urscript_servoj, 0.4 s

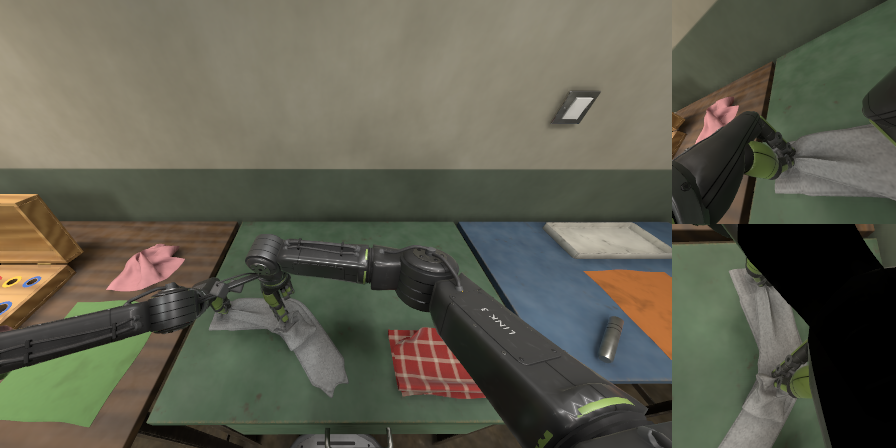R joints 71 -9 -88 73 65 -86 46, 384 136 858, -40 -33 -85, 70 48 -52, 0, tips 15 40 126, 26 50 126, 7 52 125, -10 43 56, -22 42 51. L joints 63 72 -94 127 25 -68 98, 415 301 849, 4 -7 -100, -92 -40 -1, 0, tips 14 -37 125, 23 -47 125, 5 -49 125, -10 -43 56, -22 -42 51. Torso joints 435. Base. Head 0 41. Camera 107 4 1412, 75 0 -66, 0 -100 0
servoj([1.2390, -0.1491, -1.5366, 1.2774, 1.1342, -1.5096, 0.8013]) # right
rq_move(255) # right
set_thumb([0.015, 0.040, 0.126]) # right
set_index([0.026, 0.050, 0.126]) # right
set_middle([0.007, 0.052, 0.125]) # right
set_ring([-0.010, 0.043, 0.056]) # right
set_little([-0.022, 0.042, 0.051]) # right
servoj([1.1058, 1.2504, -1.6340, 2.2123, 0.4344, -1.1872, 1.7187]) # left
rq_move(255) # left
set_thumb([0.014, -0.037, 0.125]) # left
set_index([0.023, -0.047, 0.125]) # left
set_middle([0.005, -0.049, 0.125]) # left
set_ring([-0.010, -0.043, 0.056]) # left
set_little([-0.022, -0.042, 0.051]) # left
set_torso([0.435])
set_base([0.000, 0.000, 0.0000])
set_head([-0.0002, 0.7152])

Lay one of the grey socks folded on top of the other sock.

servoj([1.2347, -0.1543, -1.5346, 1.2667, 1.1312, -1.5111, 0.8037]) # right
set_thumb([0.016, 0.058, 0.120]) # right
set_index([0.022, 0.042, 0.123]) # right
set_middle([0.006, 0.045, 0.122]) # right
set_ring([-0.010, 0.042, 0.056]) # right
set_little([-0.021, 0.042, 0.051]) # right
servoj([1.1062, 1.2512, -1.6339, 2.2121, 0.4350, -1.1862, 1.7183]) # left
rq_move(254) # left
set_thumb([0.016, -0.055, 0.119]) # left
set_index([0.021, -0.041, 0.122]) # left
set_middle([0.005, -0.043, 0.122]) # left
set_ring([-0.011, -0.043, 0.056]) # left
set_little([-0.021, -0.041, 0.051]) # left
set_base([0.000, 0.000, 0.0001])
